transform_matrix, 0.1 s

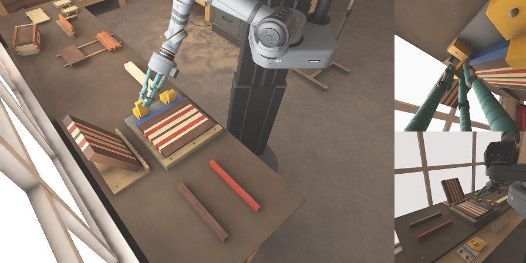R 183 -532 100, 57 -45 -68, -33 64 -70, 26. Base. Camera 946 -311 863, -62 0 -78, 0 100 0
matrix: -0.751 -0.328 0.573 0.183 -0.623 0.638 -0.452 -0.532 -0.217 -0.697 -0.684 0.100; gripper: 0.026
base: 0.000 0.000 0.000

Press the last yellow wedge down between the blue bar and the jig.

matrix: -0.767 -0.374 0.522 0.187 -0.629 0.597 -0.498 -0.527 -0.126 -0.710 -0.693 0.095; gripper: 0.023
